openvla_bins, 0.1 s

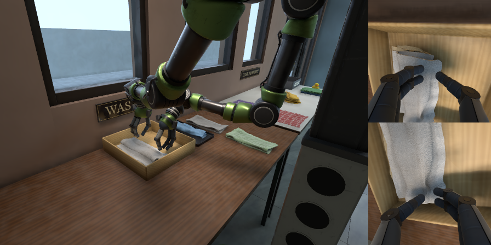R -94 108 915, -22 95 23, 64 -4 77, 16, tips 0 -18 145, 12 16 146, -12 16 146. L -223 55 1025, -21 94 25, 64 -6 76, 22, tips 0 20 145, 12 -19 146, -12 -19 146. Base. Camera 546, 4 -91 -41

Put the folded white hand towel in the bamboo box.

128 128 128 128 128 128 48 128 128 128 128 128 128 128 128 128 128 128 128 128 128 128 47 128 128 128 128 128 128 128 128 128 128 128 128
